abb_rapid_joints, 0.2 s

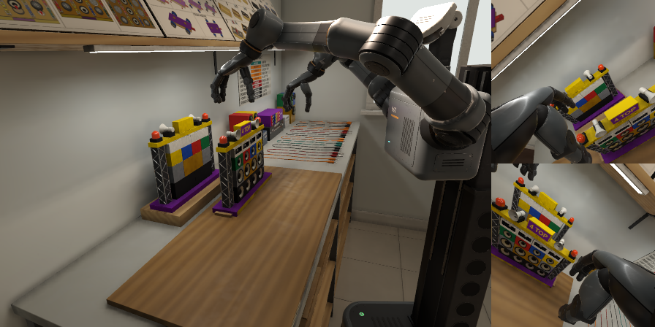R joints 125 91 -89 124 -88 93 -99, 435 -178 317, 0 0 -100, 90 -43 0, 58, tips 16 9 124, 27 84 125, 6 84 125, -16 84 121. L joints 121 52 -89 87 100 -67 45, 642 12 388, 0 0 -100, -95 31 0, 84, tips 17 4 124, 28 -96 125, 6 -97 125, -17 -97 121. Torso joints 629. Base. Camera 544 947 508, 8 -94 -34, -100 -6 -5
T_ROB_R: MoveAbsJ [124.7,90.6,-88.8,123.5,-88.3,92.9,-99.3], vmax, fine, tool0;
T_ROB_R: g_MoveTo 58.2;
T_ROB_R: Set_thumb [16.2,9.4,123.6];
T_ROB_R: Set_index [26.9,84.0,124.9];
T_ROB_R: Set_middle [5.6,84.1,124.7];
T_ROB_R: Set_ring [-15.9,84.2,121.0];
T_ROB_L: MoveAbsJ [121.3,51.6,-88.9,86.7,99.6,-67.4,45.3], vmax, fine, tool0;
T_ROB_L: g_MoveTo 84.1;
T_ROB_L: Set_thumb [16.5,4.0,123.8];
T_ROB_L: Set_index [28.1,-96.3,125.2];
T_ROB_L: Set_middle [5.6,-97.0,124.8];
T_ROB_L: Set_ring [-17.1,-97.1,121.0];
Set_torso [629.0];
Set_base [0.0,0.0,0.0];

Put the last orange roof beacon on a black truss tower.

Stop;
